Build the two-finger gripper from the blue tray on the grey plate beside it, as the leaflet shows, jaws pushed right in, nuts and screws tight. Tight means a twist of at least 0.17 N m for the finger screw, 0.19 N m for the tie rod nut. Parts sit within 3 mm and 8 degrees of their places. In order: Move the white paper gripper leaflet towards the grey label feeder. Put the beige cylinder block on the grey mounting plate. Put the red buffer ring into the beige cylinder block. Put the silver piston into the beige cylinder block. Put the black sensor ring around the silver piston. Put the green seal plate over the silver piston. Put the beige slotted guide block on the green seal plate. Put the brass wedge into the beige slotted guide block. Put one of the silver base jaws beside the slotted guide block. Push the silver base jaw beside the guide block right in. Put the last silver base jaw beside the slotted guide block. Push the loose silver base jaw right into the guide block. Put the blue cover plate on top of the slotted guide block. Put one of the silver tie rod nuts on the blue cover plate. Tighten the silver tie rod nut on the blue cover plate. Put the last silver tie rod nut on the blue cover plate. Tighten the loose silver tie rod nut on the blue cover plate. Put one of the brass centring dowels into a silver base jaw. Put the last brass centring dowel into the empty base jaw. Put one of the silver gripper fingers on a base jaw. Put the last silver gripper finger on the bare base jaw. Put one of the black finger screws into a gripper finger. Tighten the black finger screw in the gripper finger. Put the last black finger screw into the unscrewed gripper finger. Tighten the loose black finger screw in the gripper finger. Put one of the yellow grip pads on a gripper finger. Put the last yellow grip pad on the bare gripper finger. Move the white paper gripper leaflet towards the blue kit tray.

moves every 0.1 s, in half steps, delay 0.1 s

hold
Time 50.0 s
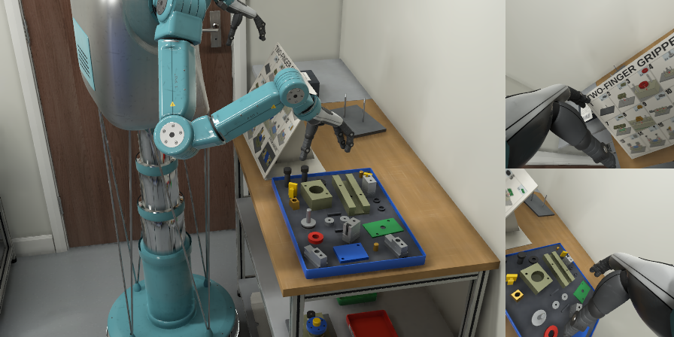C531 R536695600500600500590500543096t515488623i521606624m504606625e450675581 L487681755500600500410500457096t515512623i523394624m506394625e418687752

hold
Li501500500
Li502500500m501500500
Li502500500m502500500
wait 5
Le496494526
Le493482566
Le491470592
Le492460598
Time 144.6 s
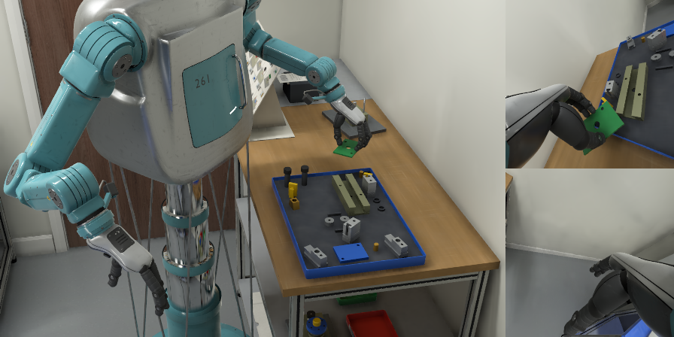C531 R441695474500600500584500445096t515488623i521606624m504606625e380675537 L561726669500600499410500544041t515481624i523427625m506424625e482661721

L503494604502470502500
L505494604500470500500
L507494602500470500500
L509494602500470500500
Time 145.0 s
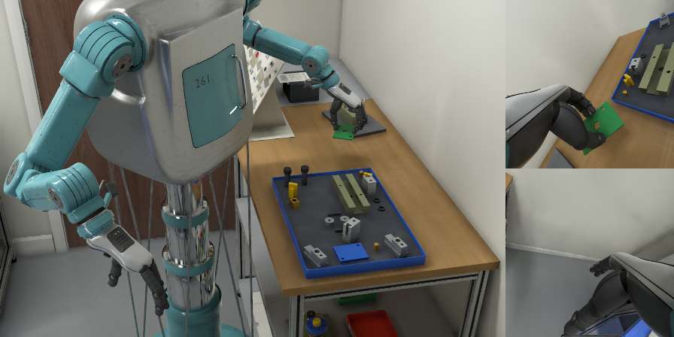C531 R441695474500600500584500445096t515488623i521606624m504606625e380675537 L562724691499600498403500523041t515481624i523427625m506424625e474656724

L515494601500470500500e486492502
L519494602502470500500e489510492
L521494600502472500500e497512491
L522496598500472500500e508502499
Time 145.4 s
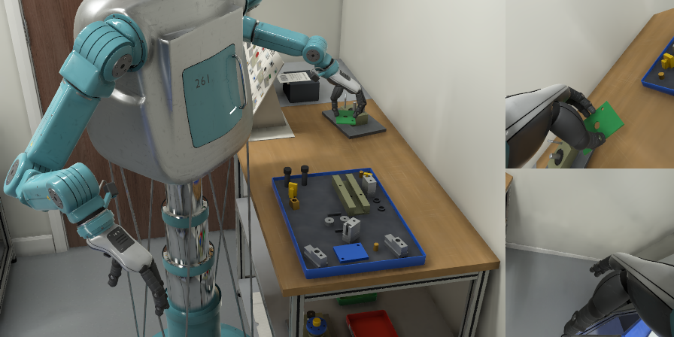C531 R441695474500600500584500445096t515488623i521606624m504606625e380675537 L565723713499600498400499502041t515481624i523427625m506424625e472656723

L526494599500472500500e519496505
L530494600502470500500e527498506
L532496598502472498500e535498507
L534496596500472498500
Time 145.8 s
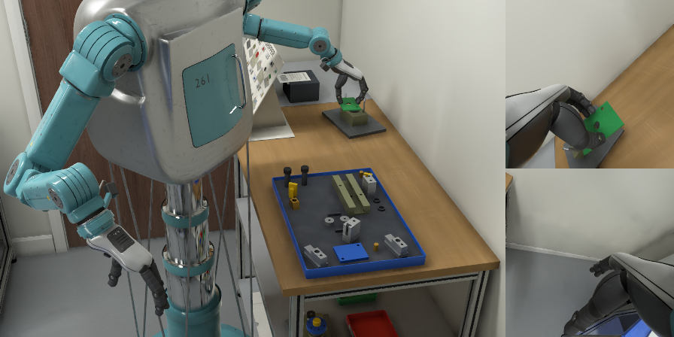C531 R441695474500600500584500445096t515488623i521606624m504606625e380675537 L571722733500600498402499481041t515481624i523427625m506424625e478655725

L536496594500472500500
L534500586502474500500
L523510560502482500500
L513518534502490500500
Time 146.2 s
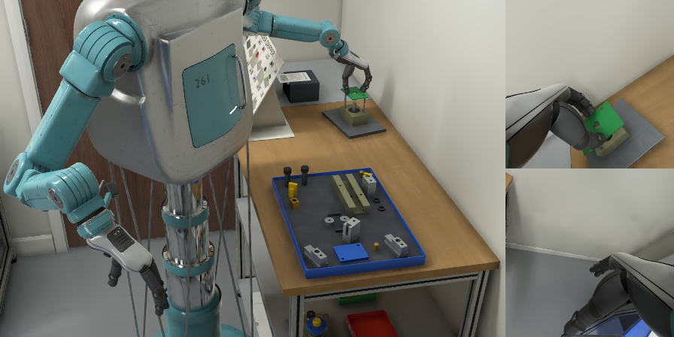C531 R441695474500600500584500445096t515488623i521606624m504606625e380675537 L578722751500600497407499464041t515481624i523427625m506424625e488654725

hold
L501504504
hold
hold
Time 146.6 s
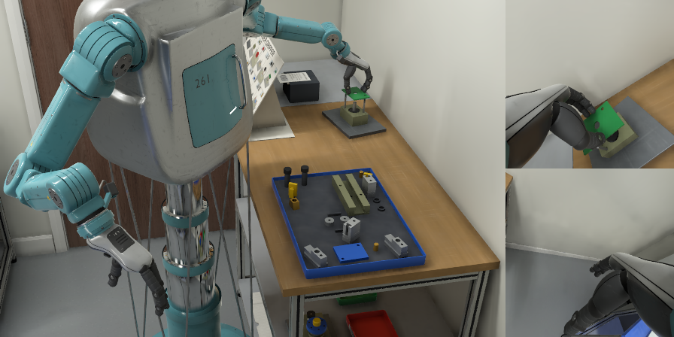C531 R441695474500600500584500445096t515488623i521606624m504606625e380675537 L578724753500600498407499463041t515481624i523427625m506424625e490655725

L500504498502498498500
L500510498
L500510500502498498500
L500510502
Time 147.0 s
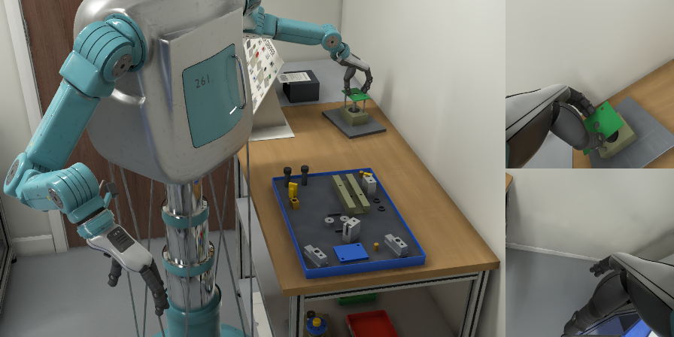C531 R441695474500600500584500445096t515488623i521606624m504606625e380675537 L578725753501600500408501462041t515481624i523427625m506424625e489656724

L500510500
L500508500
hold
L500502500
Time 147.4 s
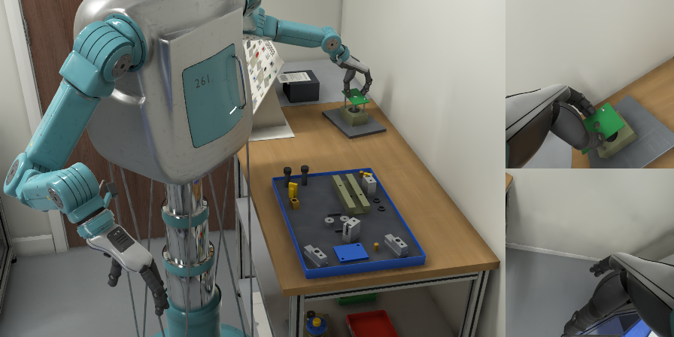C531 R441695474500600500584500445096t515488623i521606624m504606625e380675537 L578727753501600500408501461039t515481624i523430625m506423626e490657724

hold
hold
L500508500
L500516500
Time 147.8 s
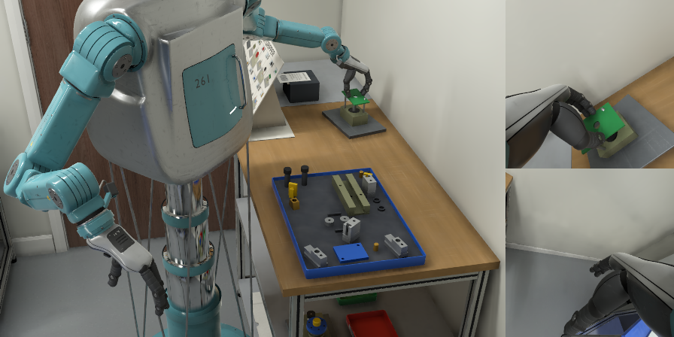C531 R441695474500600500584500445096t515488623i521606624m504606625e380675537 L578728753501600500408501461039t515481624i523430625m506423626e490657723

L500518500
L500516498
L500514500
L500516500
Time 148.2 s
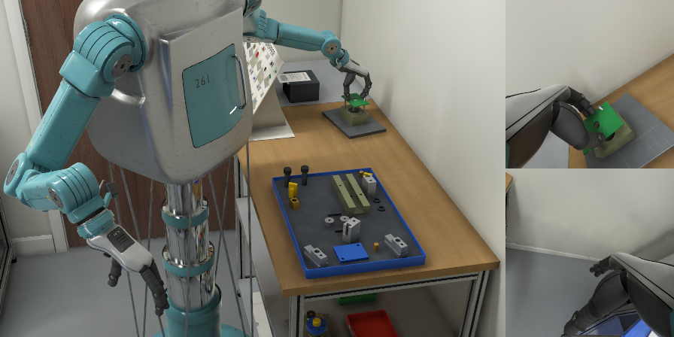C531 R441695474500600500584500445096t515488623i521606624m504606625e380675537 L578730753501600500408501461039t515481624i523430625m506423625e491658723

L500516500500500502500
hold
L498516500
hold
hold
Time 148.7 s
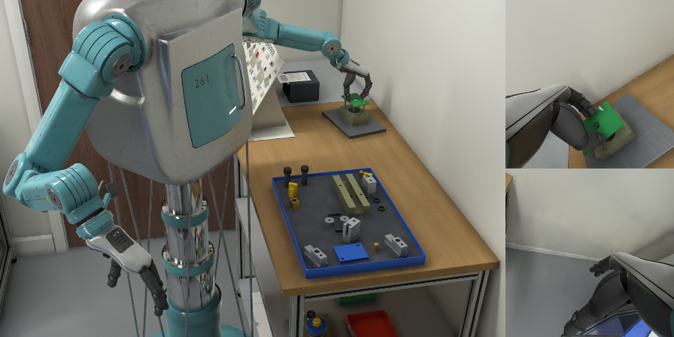C531 R440696474500600500584500445096t515488623i521606624m504606625e380675537 L579730753502600500408502461039t515482624i523431624m506424625e491658723

L498502500
L498488500
L500476500
L500470500
L500478498
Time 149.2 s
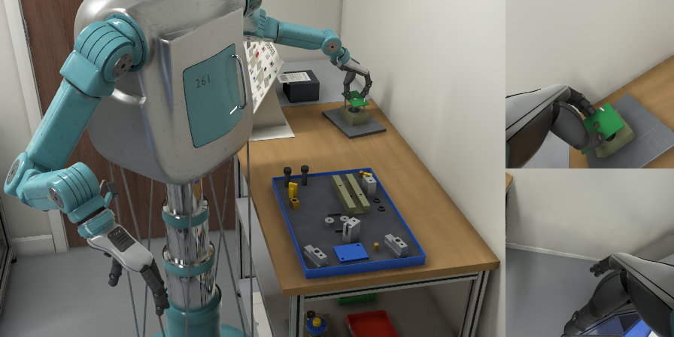C531 R441695474500600500584500445096t515488623i521606624m504606625e380675537 L578727753501600500408501461039t515481624i523430625m506423626e490657724

hold
L500498502
Lt500494499i500504500m500506500
Lt499502501i501500501m500500501
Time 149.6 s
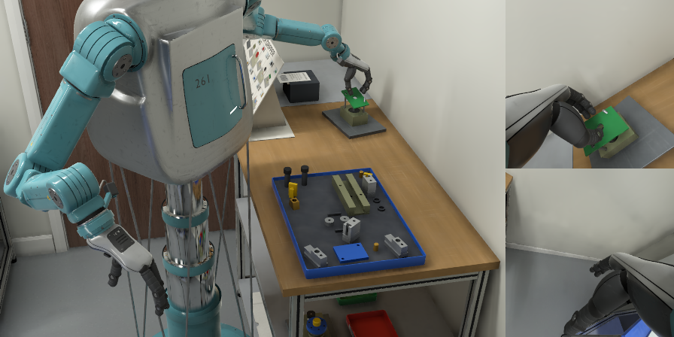C531 R441695474500600500584500445096t515488623i521606624m504606625e380675537 L578725753501600500408501461029t516473623i523430625m506429624e489656724

Lt499500501i501503501m500503501
Lt499500501i501504500m500504500
Lt499497500i500506500m500505500
Lt500496500i500506500m500505500
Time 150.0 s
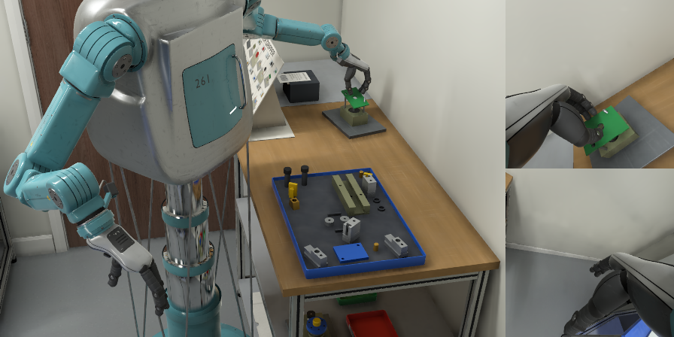C531 R441695474500600500584500445096t515488623i521606624m504606625e380675537 L578725753501600500408501461023t515472624i524434625m506433625e489656724

Lt500496500i500505500m500504500
Lt500497500i500506500m500505500
Lt500497500i500506500m500505500
Lt500496500i500506500m500505500
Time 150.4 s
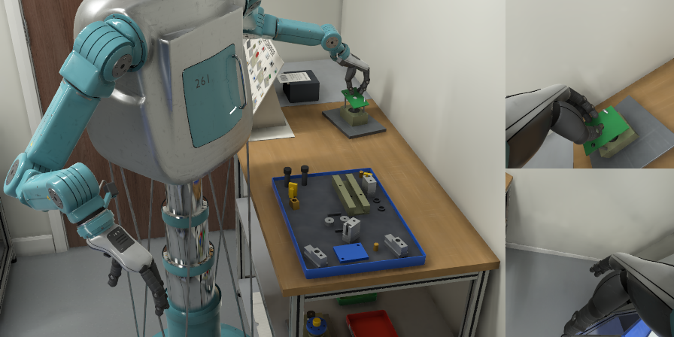C531 R441695474500600500584500445096t515488623i521606624m504606625e380675537 L578725753501600500408501461014t515468624i524440626m506438625e489656724

Lt500496500i500506500m500505500
Lt500496500i500506500m500505500
Lt500496500m500505500
Lt500501500i500496499m500497500
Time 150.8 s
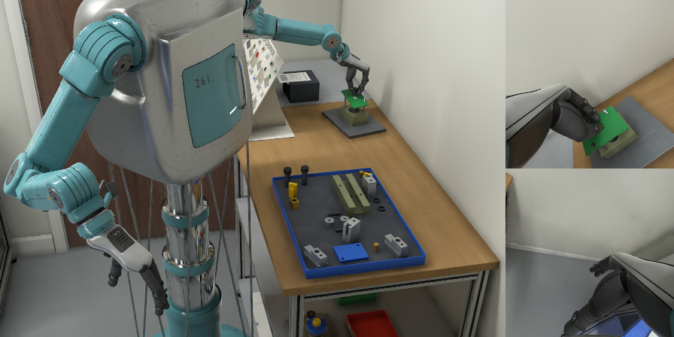C531 R441695474500600500584500445096t515488623i521606624m504606625e380675537 L578725753501600500408501461002t515464624i524448626m506445625e489656724

L500500498504500501500t500507500i500487500m500490500
L501500496508500503500t500513500i500482500m500484500
L501502496512498504500t500517500i500481500m500483500
L501502494512498504500t500518500i500482500m500482500
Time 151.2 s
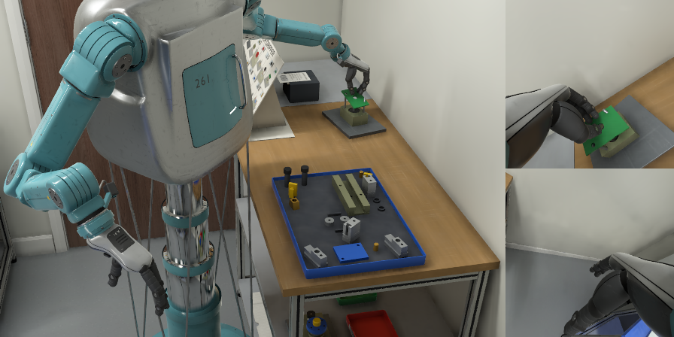C531 R441695474500600500584500445096t515488623i521606624m504606625e380675537 L578725752499600503408501461023t515472624i524435626m506434625e489657724

L499502496512500504500t500518500i500482500m500483500
L501500496512500504500t500515500i500485500m500485500
L501500496512500502500t500510500m500491500
L501500494512500502500
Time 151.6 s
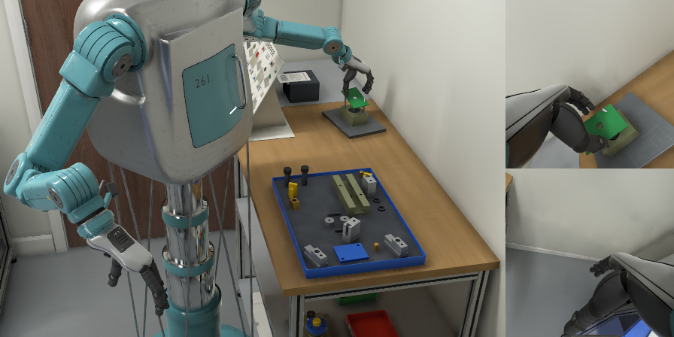C531 R441695474500600500584500445096t515488623i521606624m504606625e380675537 L578726752497599512408502461064t515493625i524413626m506413625e489658723

L501502494512498504500
L501502496510498503500
L501502496512500504500
L501500496512500504500
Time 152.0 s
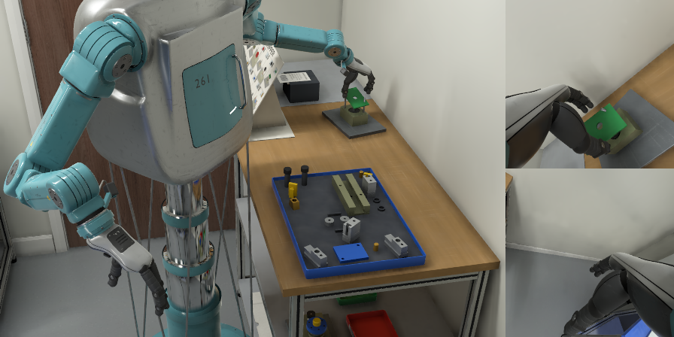C531 R441695474500600500584500445096t515488623i521606624m504606625e380675537 L578726751495598520408503460070t515496624i524411626m506411625e489660721

L501500494512500504500
L501502496510498503500
L500512500508498501500
L499520504
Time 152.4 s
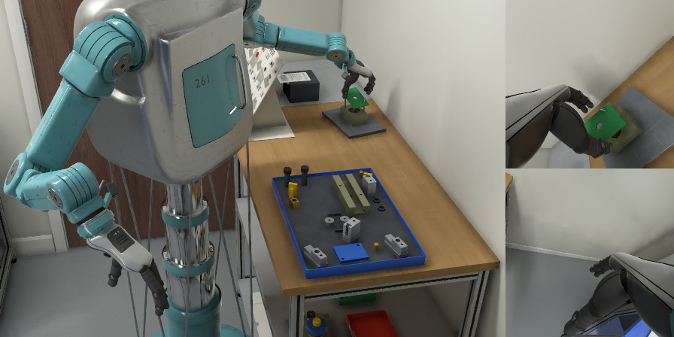C531 R441695474500600500584500445096t515488623i521606624m504606625e380675537 L578726751492596527408504460070t515496624i524411626m506411625e490661720

L497524506
L497520506
L497514504
L500506502
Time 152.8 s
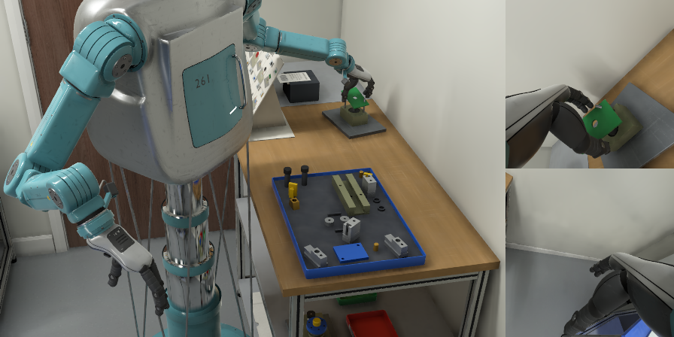C531 R441695474500600500584500445096t515488623i521606624m504606625e380675537 L578730752492596528409504460070t515496624i524411626m506411625e490663719

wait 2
Lt500498500i500501500m500502500
Lt500495500i500504500m500505500
Lt500495500
Lt500495500i500504500m500505500
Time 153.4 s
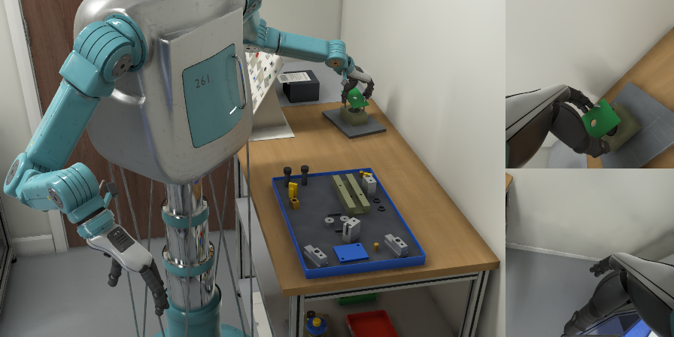C531 R441695474500600500584500445096t515488623i521606624m504606625e380675537 L578731752492596528409505460064t515493624i524414626m506414625e491664719

Lt500496500i500504500m500505500
Lt500496500i500504500m500505500
Lt500496500i500505500m500505500
Lt500501500i500505500m500500499
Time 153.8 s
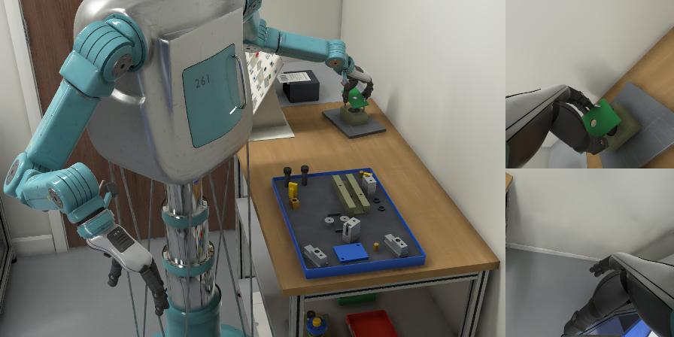C531 R441695474500600500584500445096t515488623i521606624m504606625e380675537 L578731752492596528409505460055t516489625i524419626m506419626e491664719

Lt500498500i500501500m500501500
Lt500491499i499503499m500504499
Lt500484499i499505499m500507499
Lt500483498i499507499m500508498
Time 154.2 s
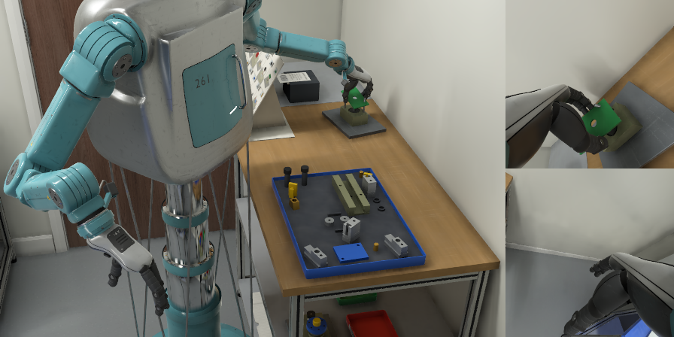C531 R441695474500600500584500445096t515488623i521606624m504606625e380675537 L578731752492596528409505460054t515488624i524419625m506420625e491664718

L500500500498502500500t501483498i499509499m500509498
L500498502492502499500
L499496504484502496500
L499494504481502495500
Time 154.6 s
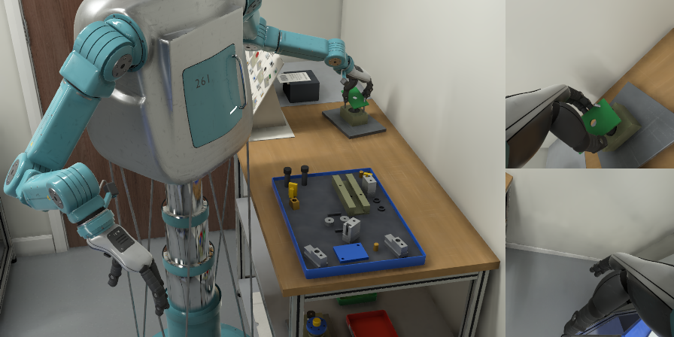C531 R441695474500600500584500445096t515488623i521606624m504606625e380675537 L578731752493597525408503460053t516487624i523420625m507420625e491663719

L499494506479502495500
L499494504479504495500
L499494504479504493500
L499494504481502493500
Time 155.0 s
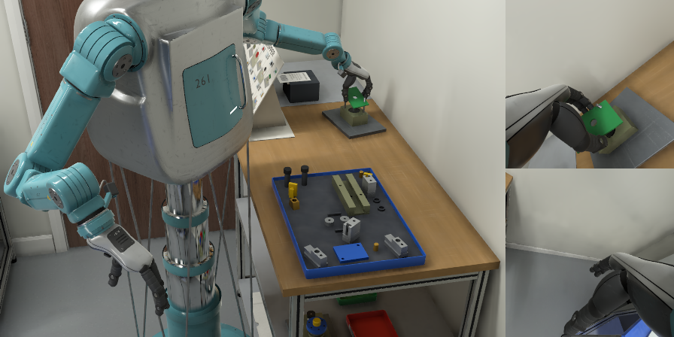C531 R441695474500600500584500445096t515488623i521606624m504606625e380675537 L578731752497599510407501462053t516487624i523419625m507420625e490659722

L499492506481502493500
L499494504486502496500
L500498502
L500502500
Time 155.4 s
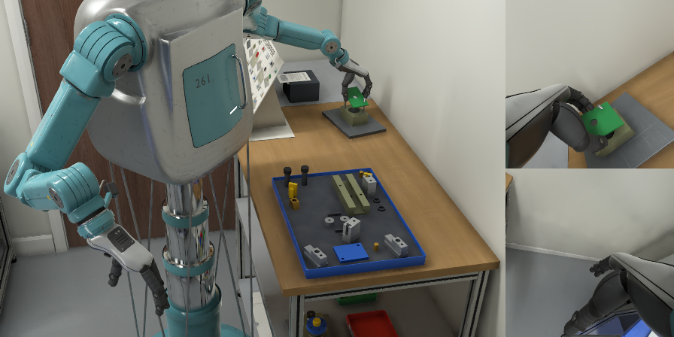C531 R441695474500600500584500445096t515488623i521606624m504606625e380675537 L578730753500600498407500463053t516488624i523420625m507420625e491656724

L500502500
hold
L500500500
hold
hold
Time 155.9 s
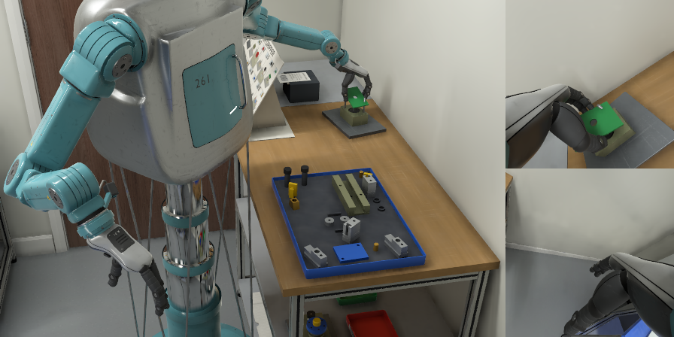C531 R441695474500600500584500445096t515488623i521606624m504606625e380675537 L578731753501600498407500463052t515487624i524420625m507422625e491656724

Lt500491500i500505500m500504500
Lt500499500i500501500m500501500
Lt500501500i500499500m500499500
Lt500501500i500498500m500498500
Lt500501500i500498500m500498500
